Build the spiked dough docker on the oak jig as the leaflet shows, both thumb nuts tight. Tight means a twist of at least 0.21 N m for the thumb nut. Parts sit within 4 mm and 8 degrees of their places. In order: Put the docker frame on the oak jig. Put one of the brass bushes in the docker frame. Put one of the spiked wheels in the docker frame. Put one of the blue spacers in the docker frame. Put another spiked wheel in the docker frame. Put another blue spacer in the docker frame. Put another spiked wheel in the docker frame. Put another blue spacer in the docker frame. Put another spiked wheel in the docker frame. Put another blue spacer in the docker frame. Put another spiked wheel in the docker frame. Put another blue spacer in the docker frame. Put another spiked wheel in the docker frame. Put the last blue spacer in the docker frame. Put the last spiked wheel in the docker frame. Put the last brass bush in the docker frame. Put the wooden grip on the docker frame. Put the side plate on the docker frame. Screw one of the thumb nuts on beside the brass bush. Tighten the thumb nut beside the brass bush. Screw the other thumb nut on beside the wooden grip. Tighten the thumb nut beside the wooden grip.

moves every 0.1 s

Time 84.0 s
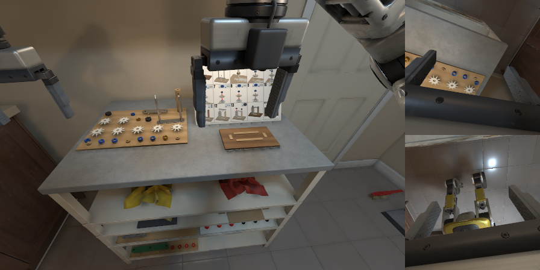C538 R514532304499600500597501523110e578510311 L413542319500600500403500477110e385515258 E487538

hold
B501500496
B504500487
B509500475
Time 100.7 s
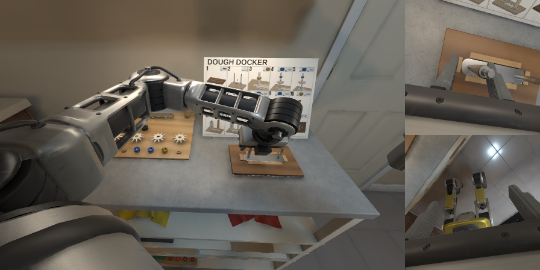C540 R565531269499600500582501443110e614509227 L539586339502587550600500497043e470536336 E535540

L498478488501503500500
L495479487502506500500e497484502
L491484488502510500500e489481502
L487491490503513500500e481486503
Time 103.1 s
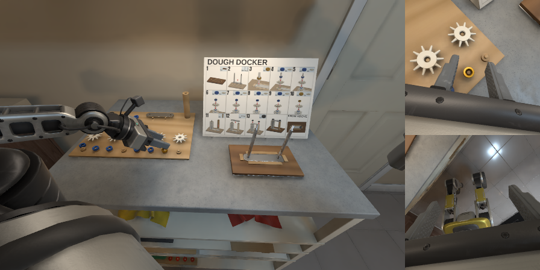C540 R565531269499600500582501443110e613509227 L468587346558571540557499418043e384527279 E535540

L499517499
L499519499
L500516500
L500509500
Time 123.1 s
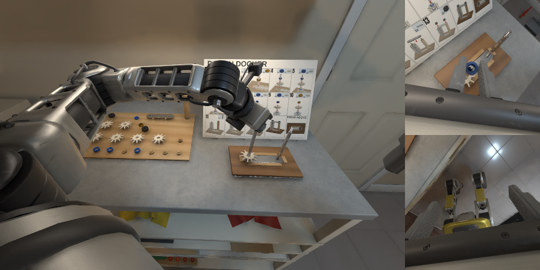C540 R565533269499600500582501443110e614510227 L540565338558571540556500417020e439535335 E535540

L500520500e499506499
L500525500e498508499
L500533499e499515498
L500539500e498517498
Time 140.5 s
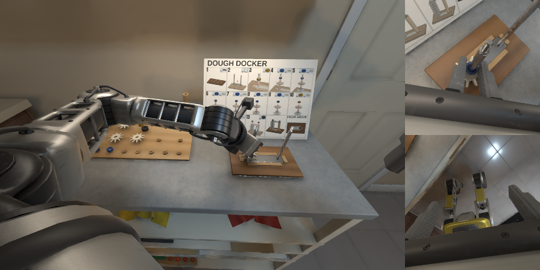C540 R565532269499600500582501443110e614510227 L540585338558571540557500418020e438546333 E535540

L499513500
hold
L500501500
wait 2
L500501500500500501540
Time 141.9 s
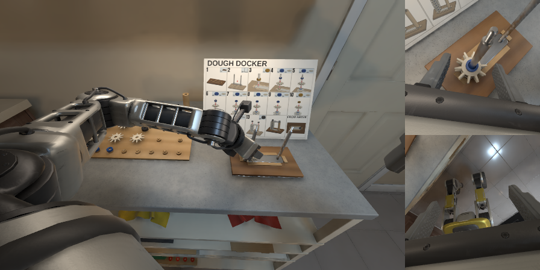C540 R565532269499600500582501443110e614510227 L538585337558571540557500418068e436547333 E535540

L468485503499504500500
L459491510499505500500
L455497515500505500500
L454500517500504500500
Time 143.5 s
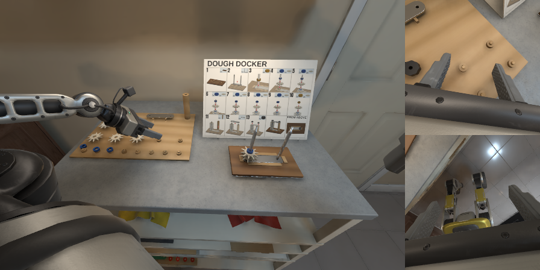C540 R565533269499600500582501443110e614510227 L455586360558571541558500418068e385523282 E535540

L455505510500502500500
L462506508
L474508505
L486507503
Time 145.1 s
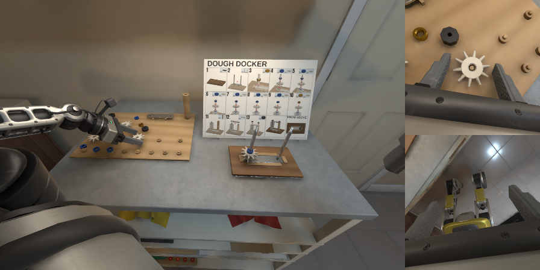C540 R565533269499600500582501443110e614510227 L437598364559571540556500417068e384529280 E535540

L500500500500500501481
hold
L500500500500500500500
hold
L500498500500500500493
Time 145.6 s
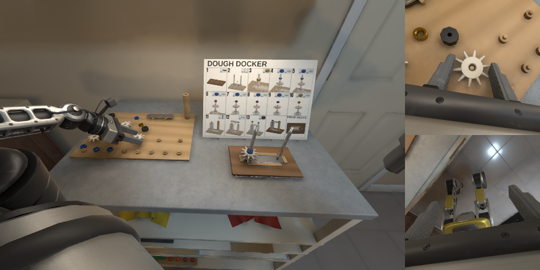C540 R565533269499600500582501443110e614510227 L437598364558571540556500417055e384529280 E535540

L501489500500500500504e499501496
L503480499
L514477496500501500500
L528478493500502500500
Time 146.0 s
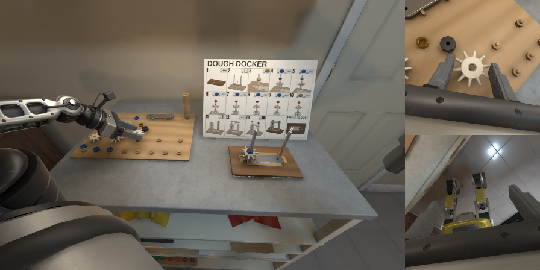C540 R565533269500600500582501443110e614510227 L440590363558571539556500417055e383527278 E535540

L539479492500502500500
L545480490500503500500
L547481490500503499500
L547481490500502499500e505497516
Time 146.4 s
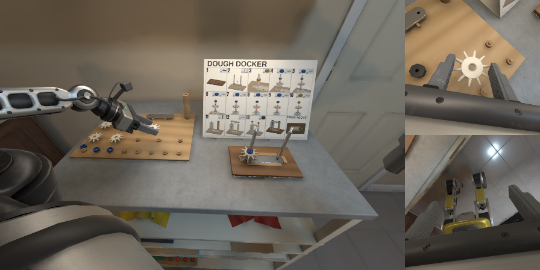C540 R565533269500600500582501443110e614510227 L459581359560571537552500415055e385522283 E535540

L547481490500502500500e506502520
L547482490e508506524
L547482491
L547483491
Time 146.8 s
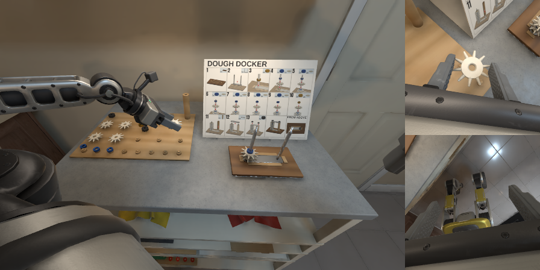C540 R565533269500600500582501443110e614510227 L477574355560571536551501414055e389525293 E535540

L547483491
L548484490500499499500
L548485489
L547486488500498499500
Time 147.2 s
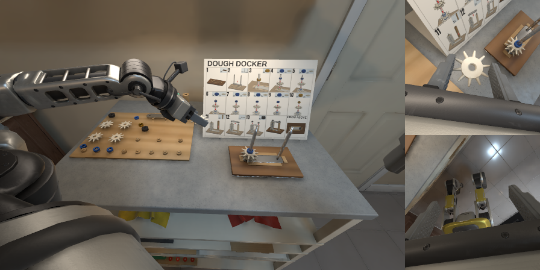C540 R565533269500600500582501443110e614510227 L501566351560571536551500414055e399531310 E535540

L547487487
L548488486500498500500
L548489485500498500500e552509535
L547491484500498500500e554506530
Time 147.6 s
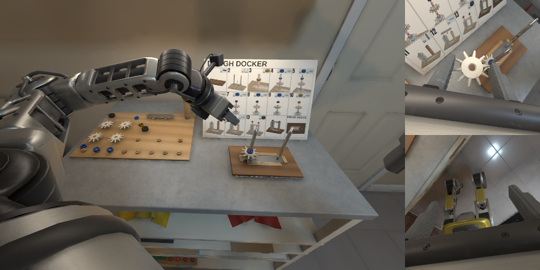C540 R565533269500600500582500443110e614510227 L522561344559571538554500416055e419537327 E535540

L544494485500498500500e554504523
L539497486500498500500e549503516
L526504490e532503508
L513511495
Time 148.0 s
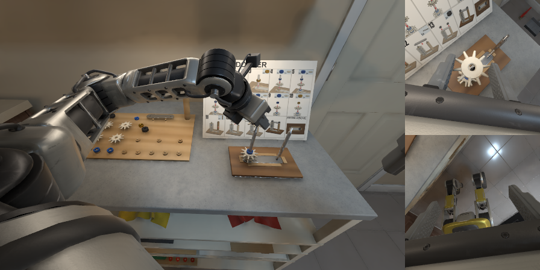C540 R565533269500600500582501443110e614510227 L539560339558571540556500417055e439539335 E535540

L505508498
hold
hold
hold
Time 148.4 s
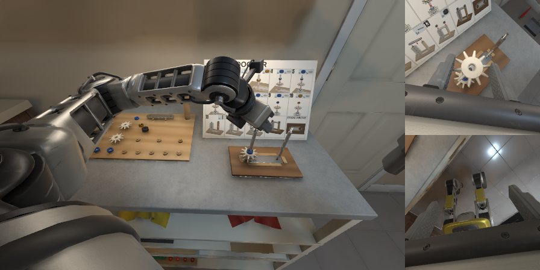C540 R565533269499600500582501443110e614510227 L540562338558571540556500417055e441540335 E535540

L499506500
L499512500
L500515500
L500517500
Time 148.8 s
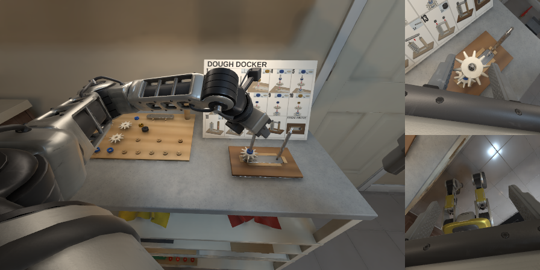C540 R565533269499600500582501443110e614510227 L540567338558571540556500417055e440543335 E535540

L500524500
L500531500
L500534500
L499533500
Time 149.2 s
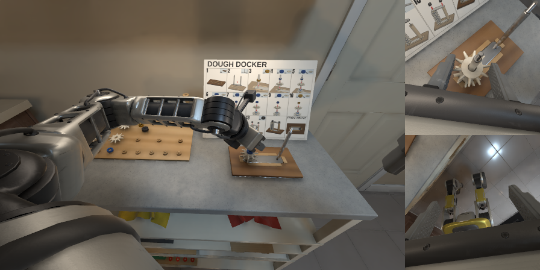C540 R565533269499600500582501443110e614510227 L540581338558571540556500417055e438549333 E535540

L499526500e497507498
L500517500e499504499
L500508500
hold
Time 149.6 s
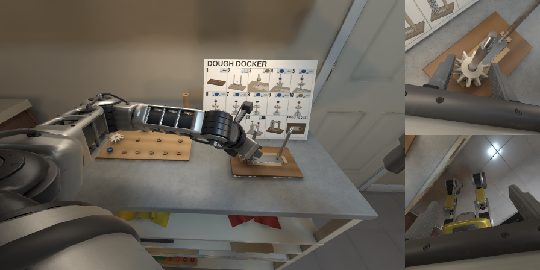C540 R565533269499600500582501443110e614510227 L540587338559571540556500417055e438551332 E535540

hold
L500501500500499500515
L500501500500499500513
L500500500
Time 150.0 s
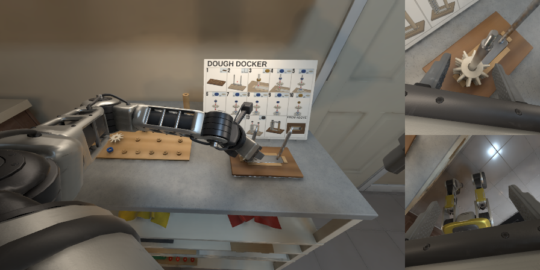C540 R565533269500600500582501443110e614510227 L540587338558571540557500418068e438551332 E535540

hold
L499498500
L493490497
L485482494500501500500
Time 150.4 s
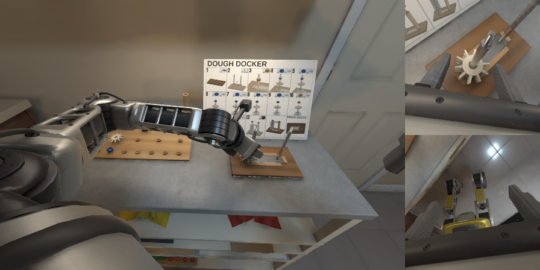C540 R565533269499600500582501443110e614510227 L538584337558571540557500418068e436550332 E535540

L473482497500504500500
L461486504500506500500
L454494511499507500500
L451502515499508500500
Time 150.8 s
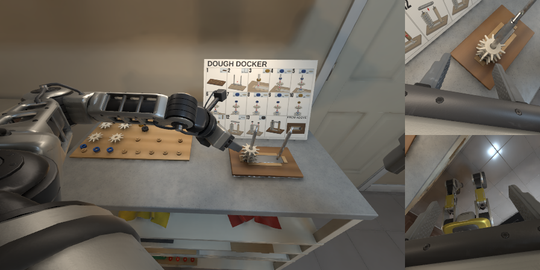C540 R565533269499600500582501443110e614510227 L520580340562571534549500413068e417542325 E535540

L450505516500508500500
L450506514500506500500
L449506512500504500500
L448507510500503501500
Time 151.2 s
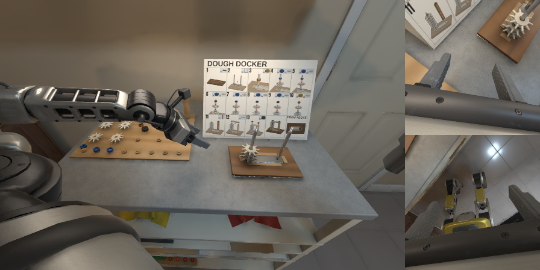C540 R565533269499600500582501443110e614510227 L497582346565571529541500409068e397531308 E535540

L448508508500501501500e474479460
L448509506500499500500
L448508504500497500500
L447508502500497501500
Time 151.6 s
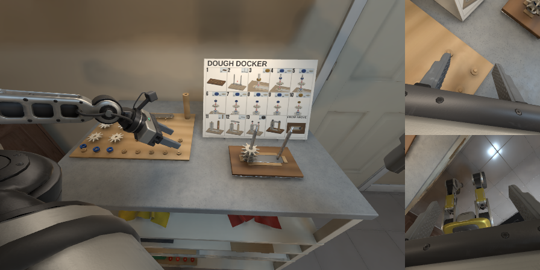C540 R565533269499600500582501443110e614510227 L474586348563571531544500410068e388521290 E535540

L447506501500497500500
L447503501500496500500e489503460
L447502501500496500500e491508461
L447501500500496500500
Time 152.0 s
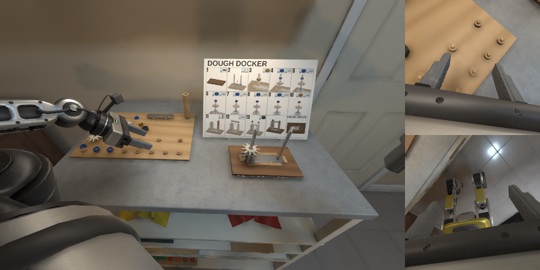C540 R565532269499600500582501443110e614510227 L450587348562571535550500413068e383521273 E535540

L446500500500496501500
L447499500500496501500
L449499499500496500500
L453500499500496500500
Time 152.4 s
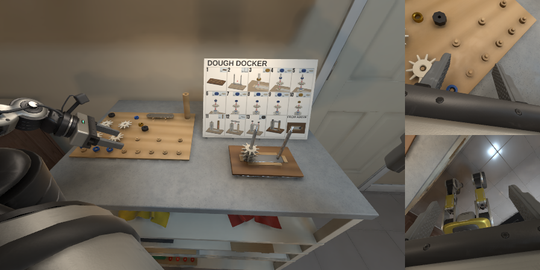C540 R565532269499600500582501443110e614510227 L426586348559570539555500417068e382524260 E535540

L464503499
L477506500500498501500
L489505500
hold
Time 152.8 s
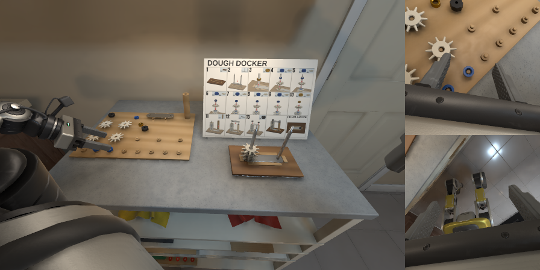C540 R565532269499600500582501443110e614510227 L418588347558571541557500418068e382526257 E535540

L500500500
hold
L500502501500500500463
L500509501
L500516500
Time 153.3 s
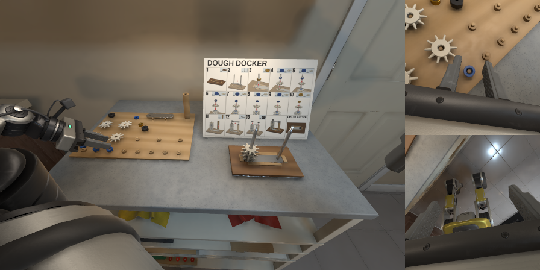C540 R565532269499600500582501443110e614510227 L418590348558571540557500418035e382527257 E535540

L500518500e499511503
L500515500
L500509500
hold
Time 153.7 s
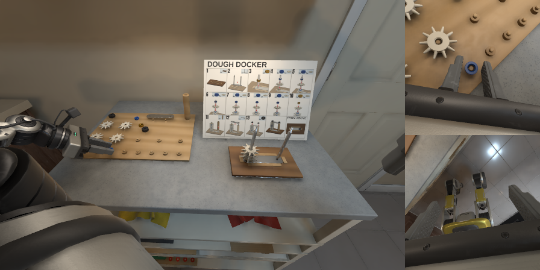C540 R565533269500600500582501443110e614510227 L418597348558571541557500418031e382531258 E535540

hold
hold
L500500500499500500481
hold
hold
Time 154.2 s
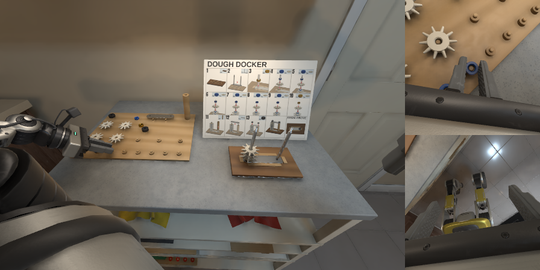C540 R565533269499600500582501443110e614510227 L418597348558571540557500418019e382531259 E535540

hold
L501494500
L501485500
L509479501500501500500
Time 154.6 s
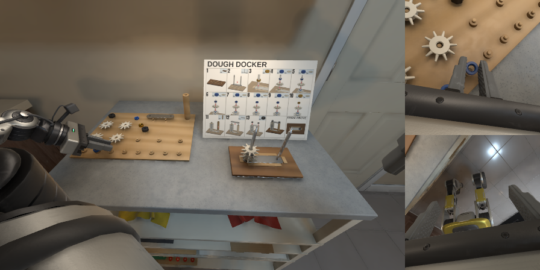C540 R565533269500600500582501443110e614510227 L418592348558571540557500418020e382529258 E535540

L523478502500503499500
L536479503500504500500
L544480504501505500500
L549481504501505499500
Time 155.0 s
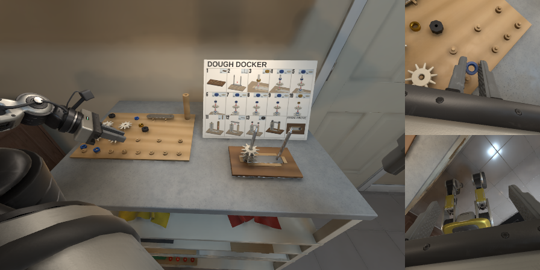C540 R565533269500600500582501443110e614510227 L435583349560571536552500414020e382524262 E535540

L550482503500505499500
L551483502500504500500e503492524
L551484502500503500500e505494528
L551485501e506495530
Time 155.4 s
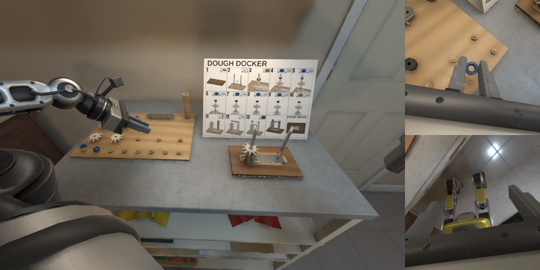C540 R565533269499600500582501443110e614510227 L458575350562571533547500412020e383519273 E535540

L551485499500501499500e507494530
L551486498e509498533
L552487498
L552487497500499500500
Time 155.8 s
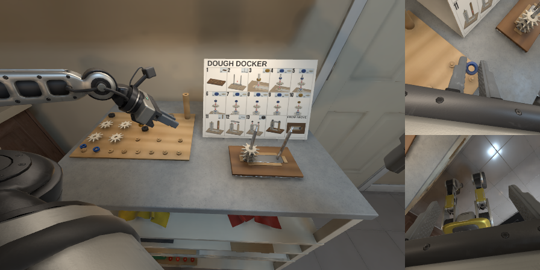C540 R565533269500600500582501443110e614510227 L481569350563571532546500411020e387519289 E535540

L551489495500498500500
L551489495500497500500
L551489494500497499500
L550489493500497499500
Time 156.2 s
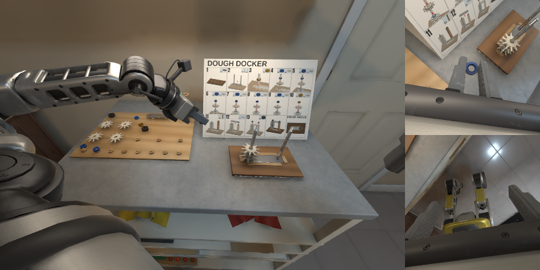C540 R565533269500600500582501443110e614510227 L504564347562571534549500413020e398531309 E535540

L550489491500496500500e548530546
L551488490500496500500
L551489488500497500500
L548491487500497500500
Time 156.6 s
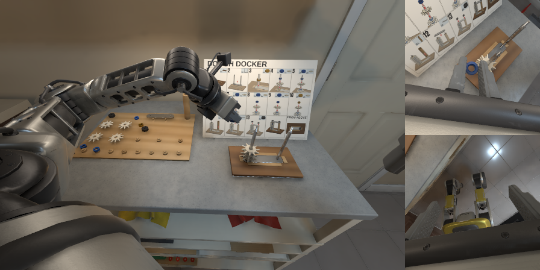C540 R565533269500600500582500443110e614510227 L526560343560571538554500416020e422543328 E535540

L545492487500497500500
L536497488500498500500
L523506492
L511508496500499499500
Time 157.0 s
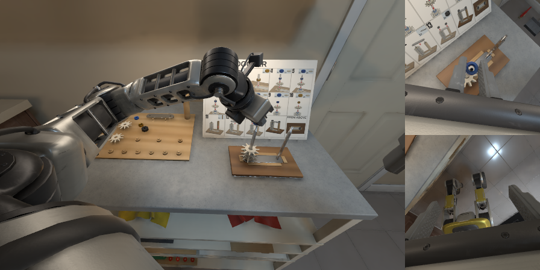C540 R565533269500600500582501443110e614510227 L540560339558571539556500417020e442546335 E535540

L503504499
hold
hold
L500507500
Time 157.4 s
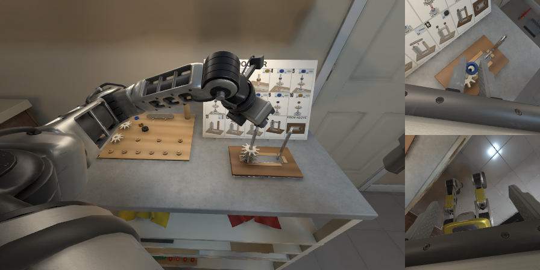C540 R565533269500600500582501443110e614510227 L540561338558571540557500418020e443547335 E535540

L500513500
L499515500e496503498
L499516500
L500521500
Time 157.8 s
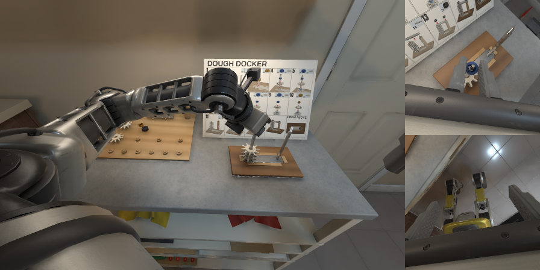C540 R565533269499600500582501443110e614510227 L540568338558571540557500418020e441549334 E535540

L500527499
L500531500
L500531500
L500524500
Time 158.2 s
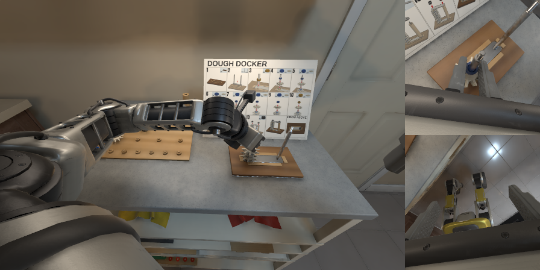C540 R565533269499600500582501443110e614510227 L540581338558571539556499417020e439555331 E535540

L499516499
L499509500
L500503500
L500501500500501501500
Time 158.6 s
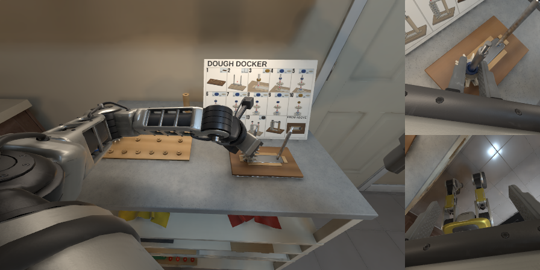C540 R565533269500600500582501443110e614510227 L540584338559570540556500417020e438557331 E535540

hold
hold
L500501500500500500540
L500501500500499500540
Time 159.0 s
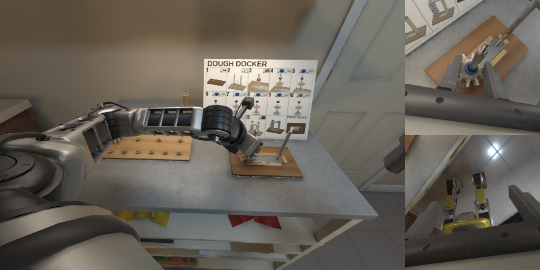C540 R565533269500600500582501443110e614510227 L540584338559571540556500417034e438556331 E535540

L500501500500499500534
hold
hold
hold
L499498499
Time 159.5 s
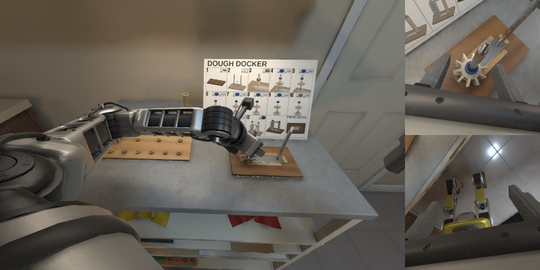C540 R565533269499600500582501443110e614510227 L540584338558571540557500418068e438557330 E535540

L494491497
L487485496500501500500
L476488500500503500500
L467495506500505500500
